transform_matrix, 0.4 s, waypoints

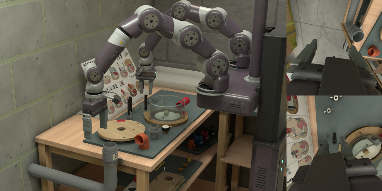R 529 -152 111, 3 -11 -99, -97 -26 0, 35. L 398 504 179, 0 0 -100, 0 -100 0, 94. Base. Camera -494 1801 876, 44 -83 -34, -88 -47 0
right matrix: 0.256 -0.966 0.030 0.529 -0.960 -0.257 -0.108 -0.152 0.112 -0.001 -0.994 0.111; gripper: 0.035
left matrix: 1.000 0.000 -0.002 0.398 0.000 -1.000 -0.002 0.504 -0.002 0.002 -1.000 0.179; gripper: 0.094
base: 0.000 0.000 0.000

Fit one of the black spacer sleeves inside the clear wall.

right matrix: 0.255 -0.966 0.031 0.529 -0.960 -0.257 -0.109 -0.151 0.113 -0.002 -0.994 0.086
left matrix: 1.000 0.000 -0.001 0.398 0.000 -1.000 -0.001 0.504 -0.001 0.001 -1.000 0.179
